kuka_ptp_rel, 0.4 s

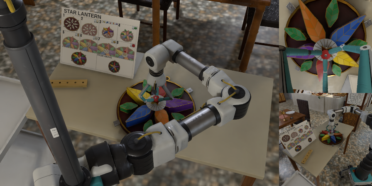R joints 88 84 -85 106 -92 88 169, 436 -425 64, 0 0 -100, 85 53 0, 23, tips 0 -18 167, 18 7 167, -15 7 166. Torso joints 293. Base. Camera -441 -74 1304, 60 -19 -78, -34 -94 -4

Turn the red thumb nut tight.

GRIP(25.4)
SET_thumb({thumb_x 0.0, thumb_y -13.8, thumb_z 6.9})
SET_index({index_x 20.6, index_y 5.6, index_z 10.2})
SET_middle({middle_x -11.3, middle_y 10.7, middle_z 7.0})
